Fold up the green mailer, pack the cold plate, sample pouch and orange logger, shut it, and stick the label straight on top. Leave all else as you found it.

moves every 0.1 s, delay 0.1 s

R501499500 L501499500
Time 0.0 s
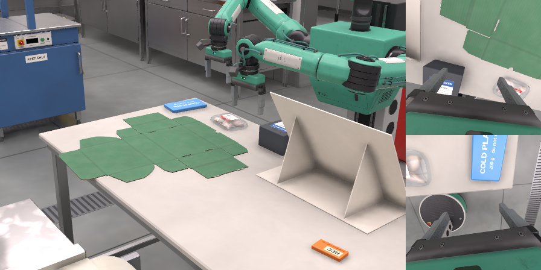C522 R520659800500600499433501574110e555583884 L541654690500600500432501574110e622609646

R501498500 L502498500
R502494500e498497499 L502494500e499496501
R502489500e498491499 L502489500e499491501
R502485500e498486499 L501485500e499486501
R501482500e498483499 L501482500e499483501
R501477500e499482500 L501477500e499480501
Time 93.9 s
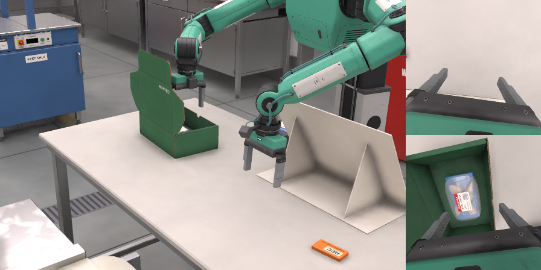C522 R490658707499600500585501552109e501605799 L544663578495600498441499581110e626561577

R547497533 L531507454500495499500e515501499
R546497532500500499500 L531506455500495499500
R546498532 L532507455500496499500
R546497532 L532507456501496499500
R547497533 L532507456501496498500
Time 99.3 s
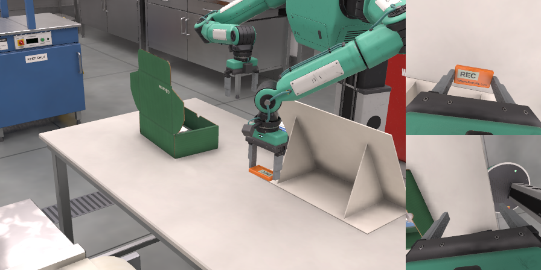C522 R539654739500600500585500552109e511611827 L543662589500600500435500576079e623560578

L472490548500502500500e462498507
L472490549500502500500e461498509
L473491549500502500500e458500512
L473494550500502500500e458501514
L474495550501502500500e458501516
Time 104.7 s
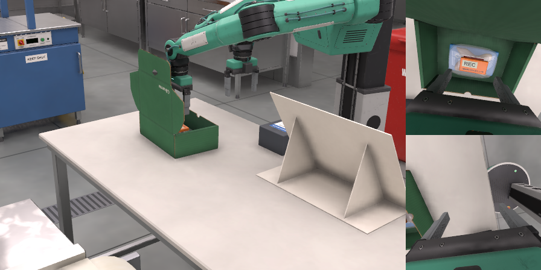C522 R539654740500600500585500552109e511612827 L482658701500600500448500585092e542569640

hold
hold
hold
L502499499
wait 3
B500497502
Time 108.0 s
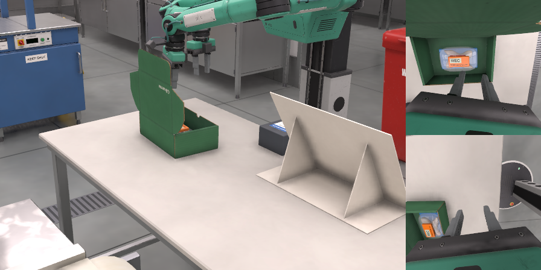C522 R499642768505600495576500565044e472601858 L476637710491600503470494595036e553557660

R455471488497503498500 L509450479500530506500e525480479
R456471485497503498500 L510450479500530506500e525481481
R456471482497503498500 L509450479501530506500e525482483
R457472480497503498500 L509452478501530506500
R457473478496504498500 L505457476501530506500
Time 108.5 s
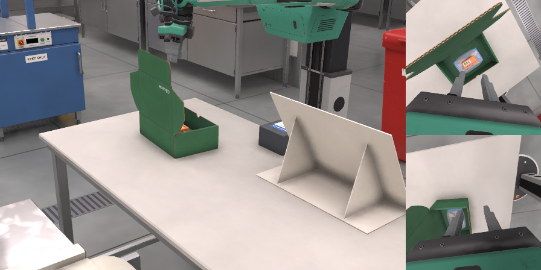C522 R475626760509599488579500561044e468592859 L480610699484598512525493597036e568546648

R458475476496504498500 L501466473501530505500
R459482475497503498500 L494479467500529506500
R460491473497503498500 L488491461500529506500
R461502471496503498500 L483501456501530506500e495514501
R462511468496503498500 L482505457501528506500
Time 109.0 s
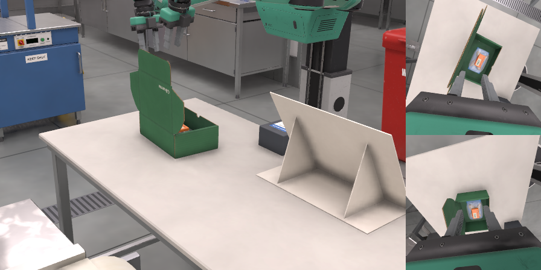C522 R452617747513597481583500556044e464588848 L477598682483596522572496569036e576547643

R463519467497503498500 L489504473500518504500
R466521468497503499500 L497501491
R480514481498502500500 L501499500499501501500
R494504494
hold
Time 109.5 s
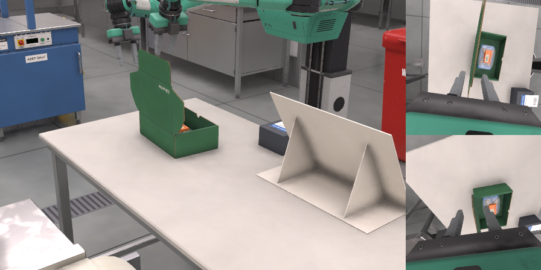C522 R436625733516596476585499553044e463589832 L472600672484595527585499552036e574551643

hold
hold
L501500500
R501500499
hold
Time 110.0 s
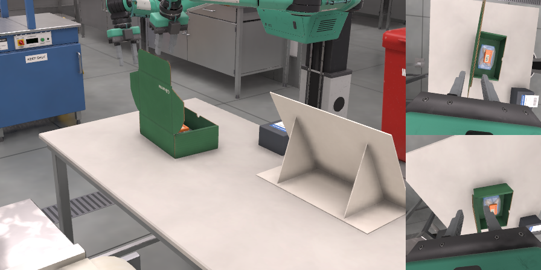C522 R436625733515596476585500552044e463589832 L472600672484595527585500552036e574551643

hold
R501499500
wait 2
L498515505500500499500
L496530510501500499500
L494538512501500498500
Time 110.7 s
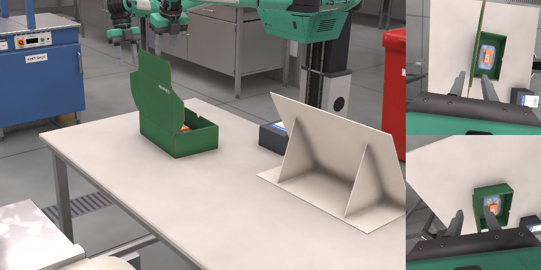C522 R436625733515596476585500552044e463589831 L472602673484595527585499552036e573552644

R501499500 L495535510501500498500e488518508
L497522507e491510506
hold
L502499501
hold
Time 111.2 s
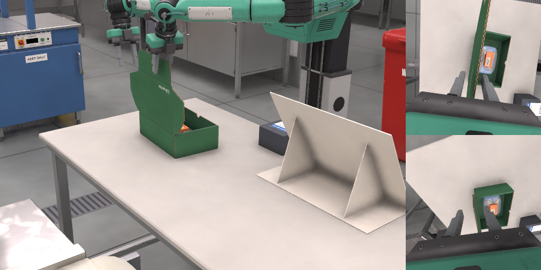C522 R436625733515596476585500552044e463589831 L469616677487595528585497552036e569559646

hold
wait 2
R501498501 L501499501
hold
L501499501
hold
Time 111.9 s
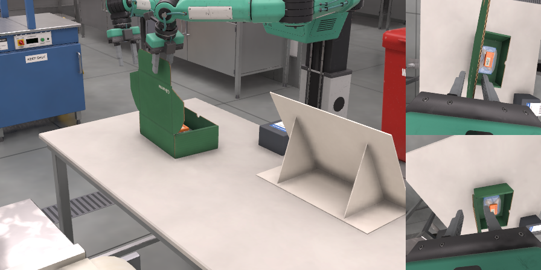C522 R436625733515596476585500552044e463589832 L469616677487595528585497552036e569559646

hold
L501499501500499500464
hold
hold
L502499500
hold
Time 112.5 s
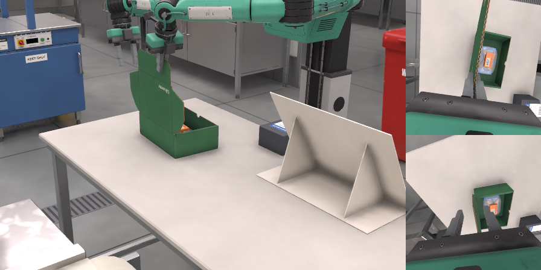C522 R436625733515596476585500552044e463589832 L469616677486595528585497553002e569559646

hold
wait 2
L503501501496500507500
L507504503488500519500
L511506504483500527500
L512507505481500530500
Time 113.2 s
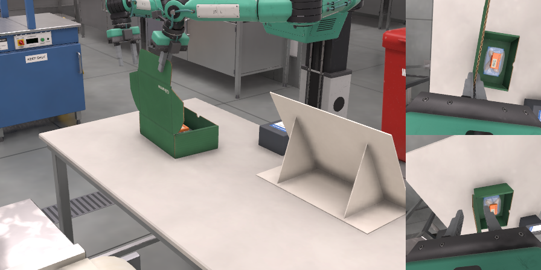C522 R436625733515596476585500552044e463589832 L471616678469594517583518552002e574558643

L510509504481500530500e528502486
L508510504482501528500e521506490
Re500500497 L506511505484502526500e516519493
R501499500 L506512505484501525500
L506512505484501525500
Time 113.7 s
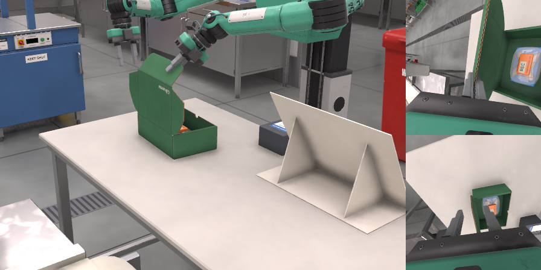C522 R436625733515596476585500552044e463589831 L475619680425565489558573537002e590560635

L504513504484501525500
L503513503484501525500
L502514502484501526500e511552510
L501514502483501526500e508549513
L500514501482500528500e504547517
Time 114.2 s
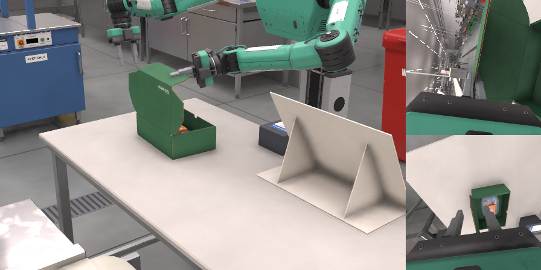C522 R436625733515596476585500552044e463589831 L477624681404515476513599508002e598588636

L500514499482500528500e497541520
L499514498482499528500e489535522
L498513497483498527500e481530523
L500510499487499520500
L501506500495499509500
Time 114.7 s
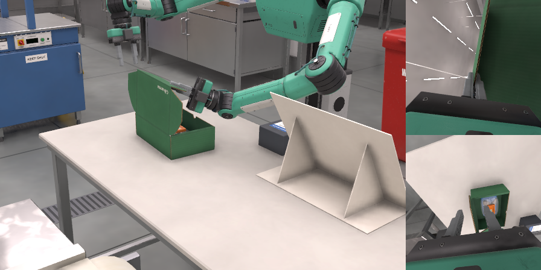C522 R436625733515596476585500552044e463589831 L476629681412456483460588475002e595609647

L502501499504499494500
L503496500512499481500
L504493500517499474500e517480482
L504492501518500473500e512473482
L502492500517501474500e506469483
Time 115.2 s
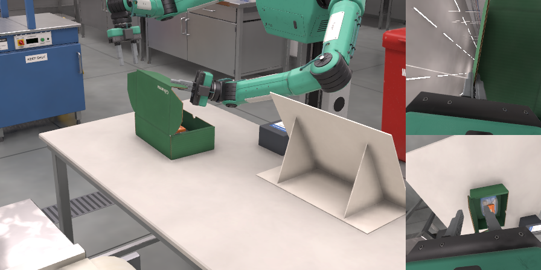C522 R436625733515596476585500552044e463589831 L476627681405481476483598489002e598606644

L501491500517501474500e500464484
L501491500517501474500e494457485
L501490500517501474500
L501492500512501481500
L501496500506501491500
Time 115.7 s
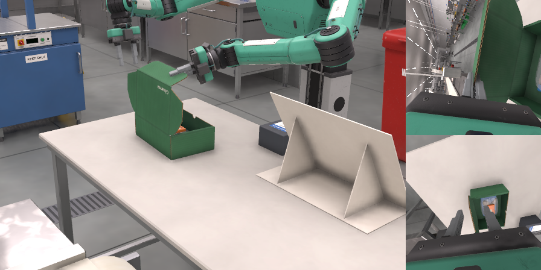C522 R436625733515596476585500552044e463589831 L476622681409535479531593519002e597585636

hold
hold
L501499500500500500500
L501499500
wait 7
L501499501500500500540
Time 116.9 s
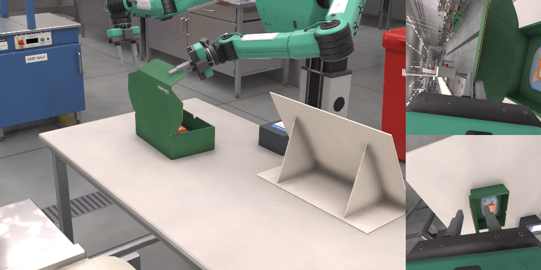C522 R436625733515596476585500552044e463589831 L476621681410539480534591521002e596580635

L501500501500500500540
L501500501500501500538
hold
hold
hold
hold
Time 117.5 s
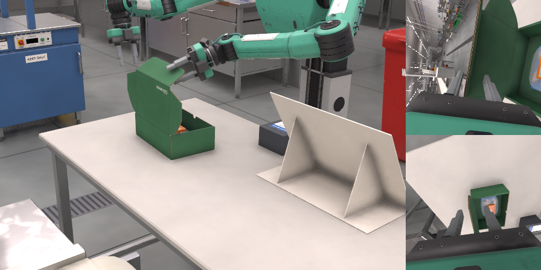C522 R436625733515596476585500552044e463589831 L476621681410539481535591521044e596580635

hold
L507497497
L522493486501500498500
L536489475502500496500
L542488470503500495500
L538490471506500493500e543472489
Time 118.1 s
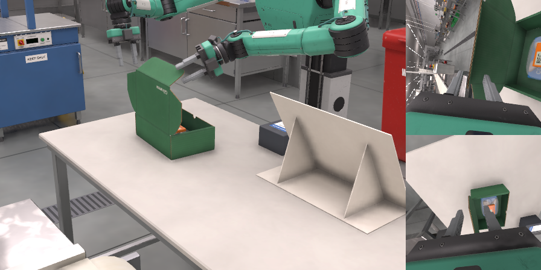C522 R436625733515596476585500552044e463589832 L486619674411543482538589523044e606577631

L524494475510501487500
L512496478514502482500
L507497480517502480500
L506498481517502480500
L506498481516502481500e496477501
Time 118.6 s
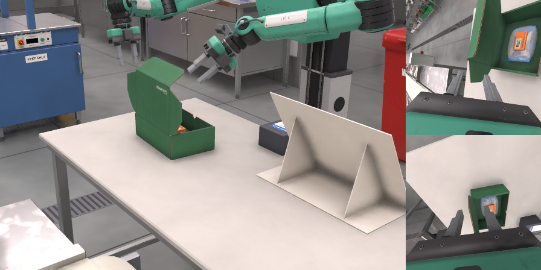C522 R436625733515596476585500552044e463589831 L496616661426568496561568540044e619558627

L505498482516502481500e492496501
L501506480518502479500e483512501
L495516476521503475500e466520503
L489523474521503474500e450519507
L485527476520503476500e440518513
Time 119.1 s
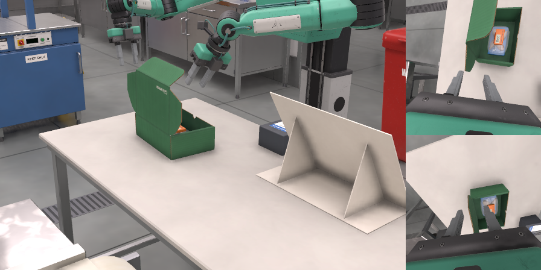C522 R436625733515596476585500552044e463589831 L496620648459588525582523553044e613557628

L487521483515502483500
L494508493508501492500
L501499499
hold
hold
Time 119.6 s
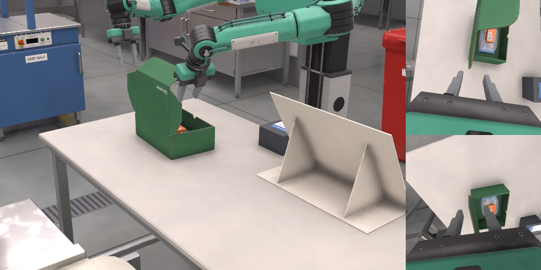C522 R436625733515596476585500552044e463590832 L491627642478588542585496552044e595563633

hold
hold
L499500501
hold
L501499501
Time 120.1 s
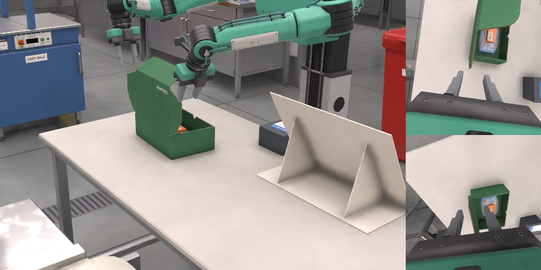C522 R436625733515596476585500552044e463590831 L491628642478588542585496552044e594563633

hold
hold
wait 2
Re500502497 L501498501e496503501
R501498501e499504497 Le497505501
Re499506496 Le497506501
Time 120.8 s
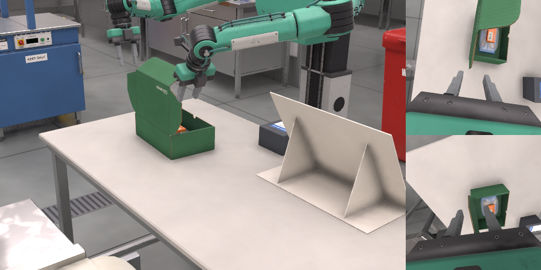C522 R436625733515596476585500552044e463590831 L491628642478588542585496552044e594563633

Re499507496 Le497507501
Re499507496 Le497508501
Re498509495 Le497511501
Re498510495 Le497511501
Re498511495 Le497512501
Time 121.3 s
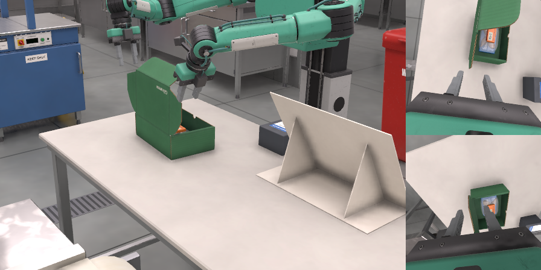C522 R436625733515596476585500552044e462594831 L491628642478588542585496552044e595567633

Re498511494 Le497512501
Re498512494 Le497514501
Re498512494 Le497514501
R500498501500501500500e498511494 Le497514502
Re498511494 Le496514502
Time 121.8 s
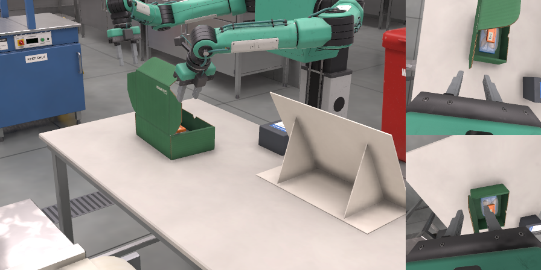C522 R436625733515596476585500553044e461600830 L491628642478588542585496552044e596573633

Re498512493 Le496514502
Re499512493 Le496514502
Re499510493 Le496512502
Re499509494 Le495511502
R501500500e499509494 Le495512502
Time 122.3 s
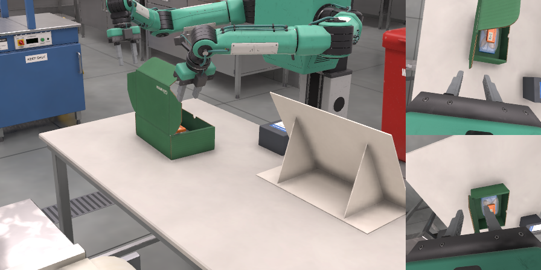C522 R436625733515596476585500552044e460606828 L491627642478588542585497552044e596579633

Re499509494 Le495512502
Re499509494 Le495511503
Re499508494 L501500501e495510502
R501499501e500506495 Le495508502
Re500504496 Le495506502
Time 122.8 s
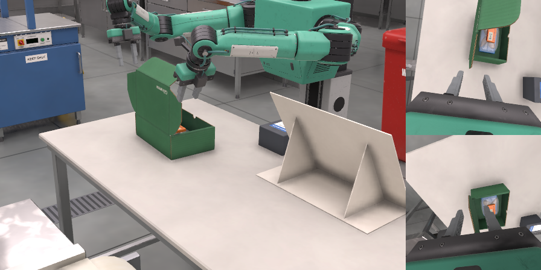C522 R436625733515596476585500552044e460610826 L491628642478588542585496552044e595585634

R501501501
hold
hold
hold
R500513494498499502500 L497510505499500501500
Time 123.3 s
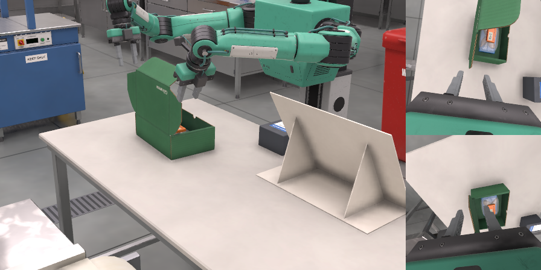C522 R436625733515596476585500552044e460611825 L491628642478588542585496552044e595586634

R499526487497498503500 L492521509498500502500
R501532486498498502500 L490527511498500503500
R503528490 L490526511498500503500
R505527493 L491525511498500503500
R505523494 L492523511498500503500
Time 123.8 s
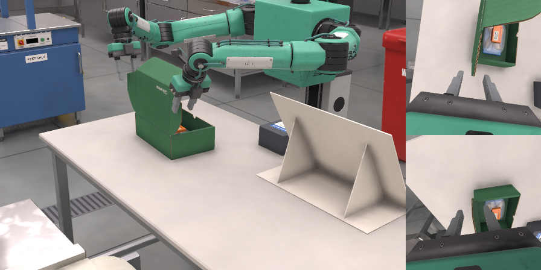C522 R436638727513596473584504554044e460617824 L486639646475588539585501552044e594590634

R504515497 L495515507e494504502
Le495499502
R501500501
R501499501
hold
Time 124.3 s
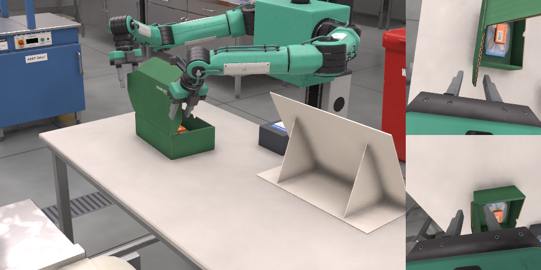C522 R437644726513596473584504554044e461620824 L484645649473588538585504552044e593592634

hold
L502498501
hold
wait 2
R501499501500500500460 L501499500500500500460
R501499501500500500460 L501499501500500500460
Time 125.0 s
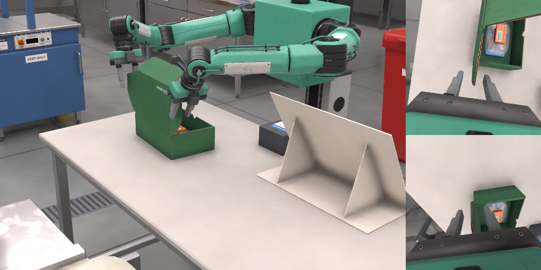C522 R437644726513596473584504554043e461620824 L485644649473588538585504552044e593592634

R501499501500500500466 L501499501500500500462
hold
hold
hold
R502499501500502500500 L502499501500498500500
R507499504499513500500 L506499505500487500500
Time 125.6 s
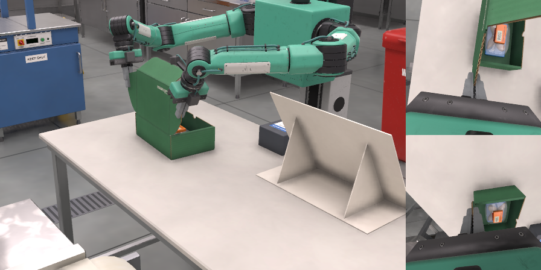C522 R437644726513596473584504554002e461620824 L485644649473588538585504552002e593592634

R513500506499524500500 L511499510500475501500
R517500506499530500500 L514499513501470500500
R518499504499531499500 L513499515501469500500e521487496
R517499502499531499500 L509499516501469499500e511482500
R518499500499531499500 L507499517502469499500e505481502
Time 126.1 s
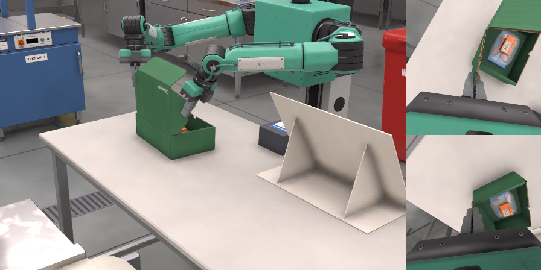C522 R443644728502595469599503515002e461623831 L490644653458587525556504582002e605589631

R518499498500531499500 L505499518502470498500
R517498496500531499500 L504499518502470498500
R517498494500531499500 L502499519501470498500
R516498492500531500500 L500499519501470498500
R515498490500531500500 L498500519501470498500e472483512
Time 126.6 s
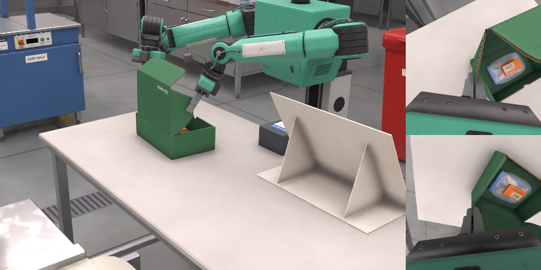C522 R451644727487595473591500458002e462625829 L492644661451587500502501600002e605579632

R515498488500530500500 L496500519501470498500e467484514
R513498487500530500500e501489474 L494499518501470498500e464487516
R513499487499528502500e498477480 L495501517500472500500e465491516
R515506496492517511500e497488501 L503509515495483510500e481499508
R518515505486505522500e499508520 L512517514488495520500
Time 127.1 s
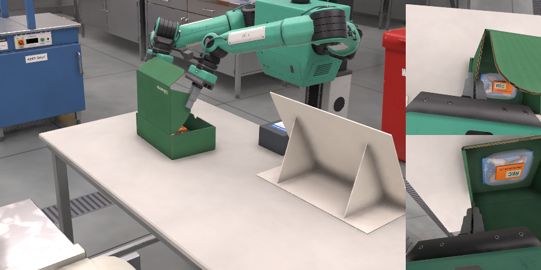C522 R458644721475595484553500415002e462621818 L490644669459587474447500585002e590571640

R519520510483499527500e501518528 L517523513484501525500
R517521509484499526500e503521523 L515524511485501524500
R512518505487498520500e504520517 L509521508489501519500
R507513502491498514500 L505516505492501513500
R505510501493498511500 L503513504493501510500
